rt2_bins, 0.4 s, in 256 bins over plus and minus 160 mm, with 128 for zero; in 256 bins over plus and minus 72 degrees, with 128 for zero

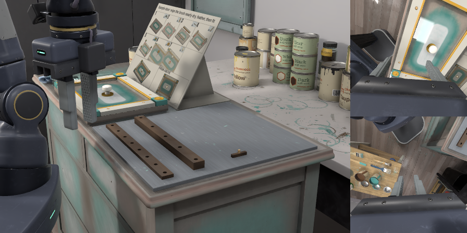R 352 -184 238, 0 0 -100, 50 86 -1, 26. L 117 503 140, 1 1 -100, 65 76 1, 90. Base. Camera 587 -814 480, -14 93 -35, 99 14 -1

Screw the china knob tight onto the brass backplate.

0 128 128 128 128 128 128 194 113 101 137 128 128 157 46 128 128 128
